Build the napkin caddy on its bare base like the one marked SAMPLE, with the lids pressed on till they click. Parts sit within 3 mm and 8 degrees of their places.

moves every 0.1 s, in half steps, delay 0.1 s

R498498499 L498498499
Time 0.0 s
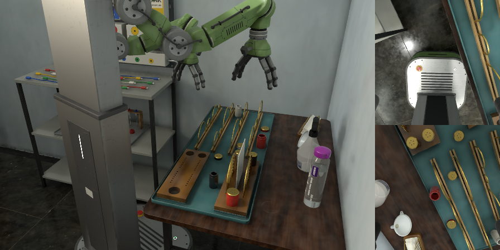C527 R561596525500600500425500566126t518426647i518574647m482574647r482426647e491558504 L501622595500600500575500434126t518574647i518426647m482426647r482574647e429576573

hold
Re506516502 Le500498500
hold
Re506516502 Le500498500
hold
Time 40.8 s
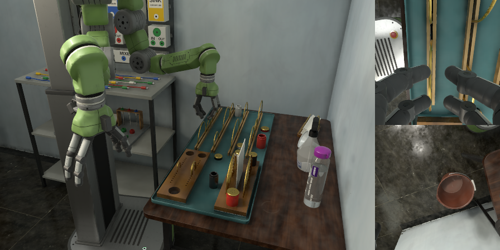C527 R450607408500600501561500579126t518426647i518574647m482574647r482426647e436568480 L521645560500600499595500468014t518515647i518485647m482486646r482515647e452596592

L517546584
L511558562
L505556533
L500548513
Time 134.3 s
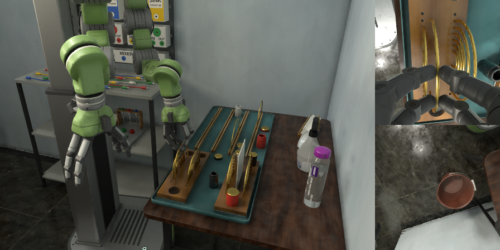C527 R450607408500600500561500579126t518426647i518574647m482574647r482426647e436567480 L495642489515599495594485468000t518508647i518492647m482492647r482508648e459590564

L488500507
L489500507
L494498507498500501500
hold
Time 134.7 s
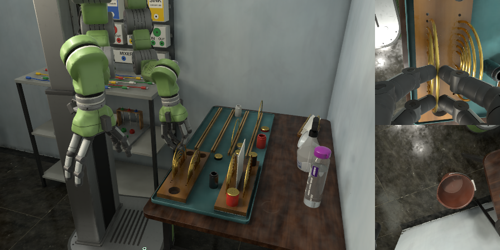C527 R450607408500600500561500579126t518426647i518574647m482574647r482426647e436567480 L493642491515599494593484468000t518508647i518492647m482492647r482508648e458590566

L497500503500500500500
hold
hold
hold
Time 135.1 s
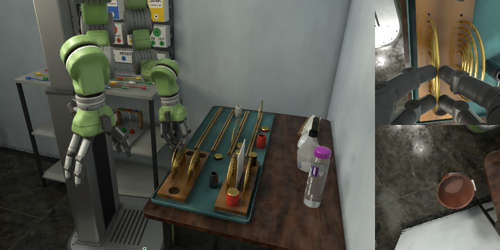C527 R450607408500600500561500579126t518426647i518574647m482574647r482426647e436567480 L493642491514599494594484468000t518508647i518492647m482492647r482508648e458591567

hold
L498502501
L496504499
L497504497
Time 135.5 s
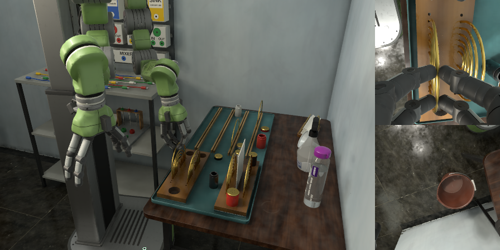C527 R450607408500600500561500579126t518426647i518574647m482574647r482426647e436567480 L493642491514599494594484468000t518508647i518492647m482492647r482508648e458591567

L499502498
L498502501
L499502502
L499502502
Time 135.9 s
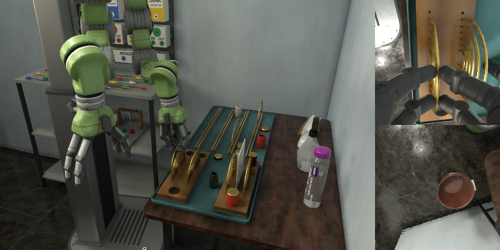C527 R450607408500600500561500579126t518426647i518574647m482574647r482426647e436567480 L492643490514599494594484468000t518508647i518492647m482492647r482508648e458591566

hold
hold
L499504502
L499510504
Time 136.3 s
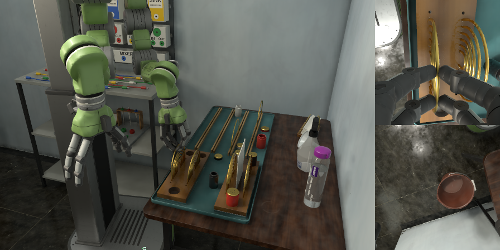C527 R450607408500600500561500579126t518426647i518574647m482574647r482426647e436567480 L492644490514599494594484468000t518508647i518492647m482492647r482508648e458591566

L499514502
L500514500
L500508500
hold
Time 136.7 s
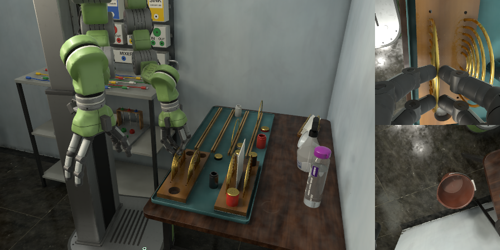C527 R450607408500600500561500579126t518426647i518574647m482574647r482426647e436567480 L493647490514599494594484468000t518508647i518492647m482492647r482508648e458591566

hold
Lt500508500i500494500m500494500r500506500
Lt500513499i500492499m500492499r500508499
Lt500512498i500493499
Lt500506500i500495500m500495500r500505500
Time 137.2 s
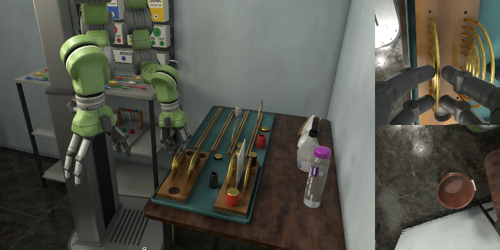C527 R450607408500600500561500579126t518426647i518574647m482574647r482426647e436567480 L493647490514599494594484468010t518514646i518488647m482488647r482511647e458591566

Lt500498501i500499500m500499500r500501500
Lt500495501
Li500501500m500501500r500499500
hold
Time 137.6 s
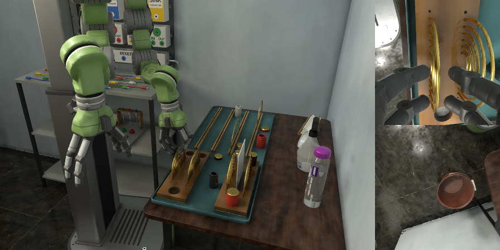C527 R450607408500600500561500579126t518426647i518574647m482574647r482426647e436567480 L493647490514599494594484468017t518517647i518484647m482484646r482515647e458591566

hold
hold
L499490502
L501480504
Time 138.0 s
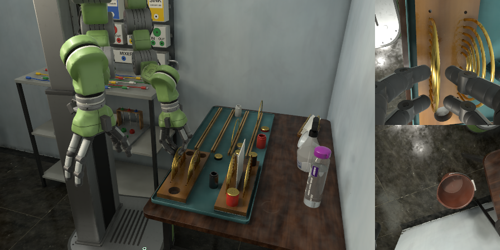C527 R450607408500600500561500579126t518426647i518574647m482574647r482426647e436567480 L493647490514599494594484468014t518515646i518485646m482485646r482515647e458591566

L509468513
L518460524
L537458544
L554464564
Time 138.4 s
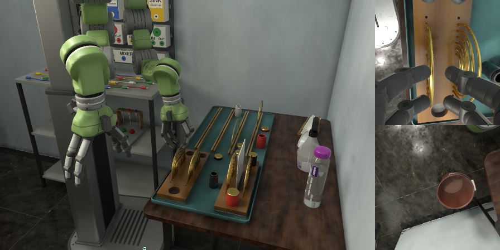C527 R450607408500600501561500579126t518426647i518574647m482574647r482426647e436567480 L495641492514599493594484468014t518515646i518485646m482485646r482515647e458591568

L563472575
L567478578
L567484578
L567490578
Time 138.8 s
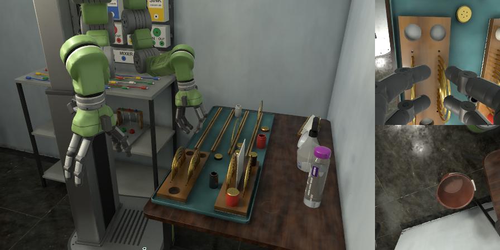C527 R450607408500600501561500579126t518426647i518574647m482574647r482426647e436567480 L508634508514599493594484468014t518515646i518485646m482485646r482515647e459592575

L567492578e510506522
L568492579502500499500e511504518
L568494581e514500517
L566496580e516498515
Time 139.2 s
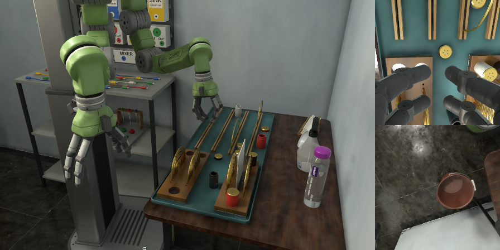C527 R450608408500600501561500579126t518426647i518574647m482574647r482426647e436568480 L523632525514599493594485468014t518515646i518485646m482485646r482515647e462592580

L566498580e519498514
L568500581e524496511
L568500579e525496507
L568500579e529494509
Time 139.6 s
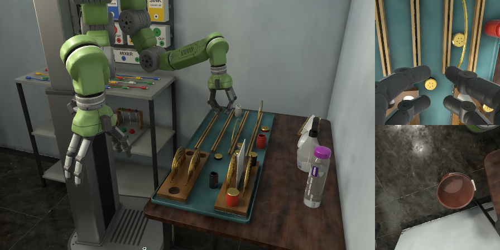C527 R450607408500600501561500579126t518426647i518574647m482574647r482426647e436567480 L538632542514599493594485468014t518515646i518485646m482485646r482515647e466592583

L567502578e533492510
L566502580e536492511
L566504580e540490512
L566506580e544488513
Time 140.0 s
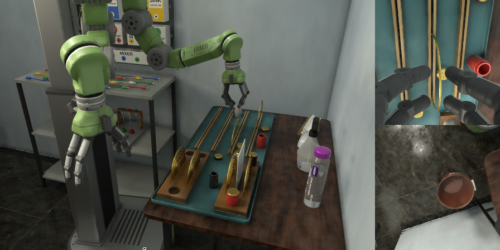C527 R450607408500600500561500579126t518426647i518574647m482574647r482426647e436567480 L553632559514599494593485468014t518515646i518485646m482485646r482515647e473590586

L567506578e546486514
L567508578
L567510578
L565512578
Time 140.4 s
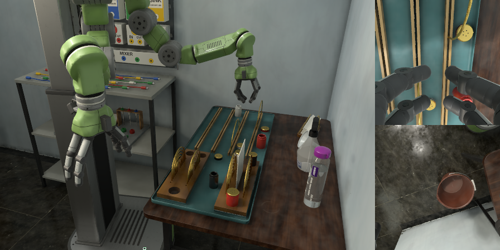C527 R450607408500600500561500579126t518426647i518574647m482574647r482426647e436568480 L568634576514599494594485468014t518515646i518485646m482485646r482515647e484587590

L563514575503500497500
L561520570
L545524553
L528528533
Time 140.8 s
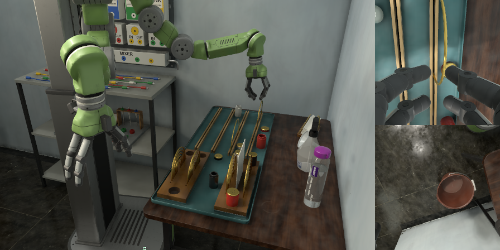C527 R450607408500600500561500579126t518426647i518574647m482574647r482426647e436568480 L582638593514599495593485468014t518515646i518485646m482485646r482515647e496581595

L512534516
L501534504
L498520499
hold
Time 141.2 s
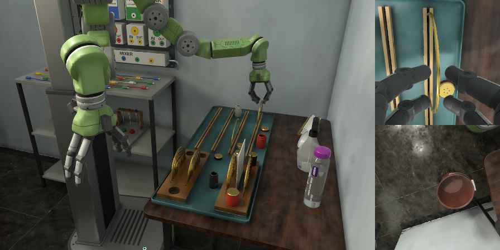C527 R450607408500600500561500579126t518426647i518574647m482574647r482426647e436568480 L586645598514599495593485468014t518515646i518485646m482485646r482515647e500579597

hold
hold
Lt500493500i500507500m500507500r500493500
hold
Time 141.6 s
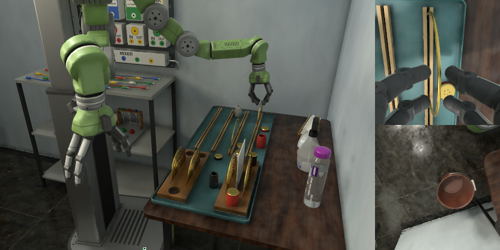C527 R450607408500600500561500579126t518426647i518574647m482574647r482426647e436568480 L586646597515599495593484468014t518515646i518485646m482485646r482515647e500579597

hold
Lm500503500
hold
L498500501t500498500i500504499m500503500r500498499
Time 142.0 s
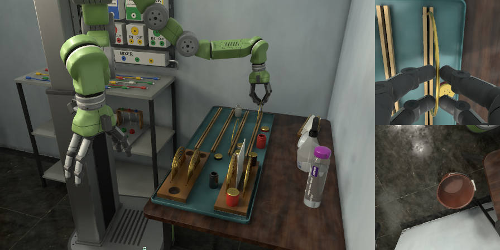C527 R450607408500600500561500579126t518426647i518574647m482574647r482426647e436568480 L586646597515599495593484468002t518509647i518491647m482491647r482509647e500579597

Lt500497500i500505499m500504499r500497498
Lt500496500i500506499m500505499r500496498
Lm500505499r500495498
Lt500495499i500506498r500494498
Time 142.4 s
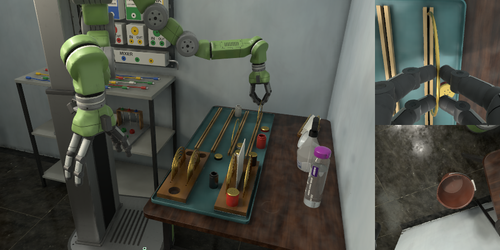C527 R450607408500600500561500579126t518426647i518574647m482574647r482426647e436568480 L586646597515599495593484468001t518508648i518492647m482492647r482509647e500579597

hold
hold
L498494501
L498484499
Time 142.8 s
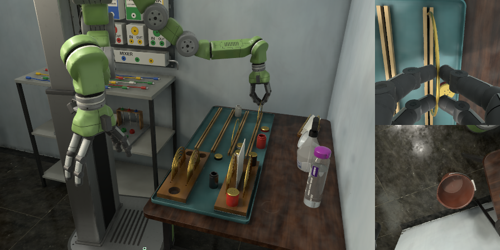C527 R450607408500600500561500579126t518426647i518574647m482574647r482426647e436568480 L586646597515599495593484468000t518508648i518492648m482492648r482508647e500579597

L499472498
L499462496
L496456484
L493454469
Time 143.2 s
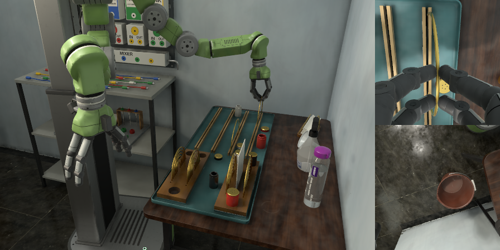C527 R450607408500600500561500579126t518426647i518574647m482574647r482426647e436568480 L586640596515599495593484468000t518508648i518492648m482492648r482508647e500579596

L490458449
L485464431
L479470415
L476472405
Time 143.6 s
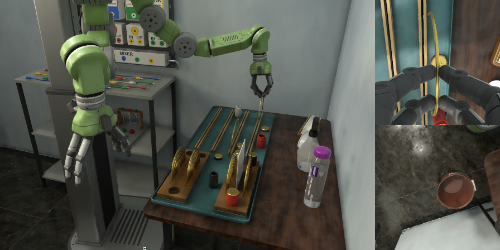C527 R450607408500600500561500579126t518426647i518574647m482574647r482426647e436568480 L584631583515599495593484468000t518508648i518492648m482492648r482508647e498579592

L472476404
L468478403
L462480403
L458480404
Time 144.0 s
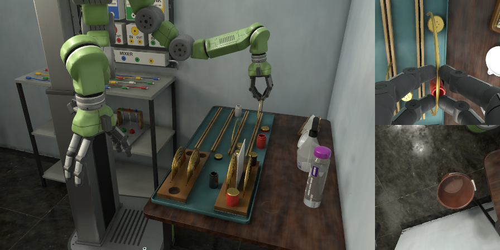C527 R450607408500600500561500579126t518426647i518574647m482574647r482426647e436568480 L578626562515599495593484468000t518508648i518492648m482492648r482508647e495580584

L453484405
L450486408
L445488411
L441492411
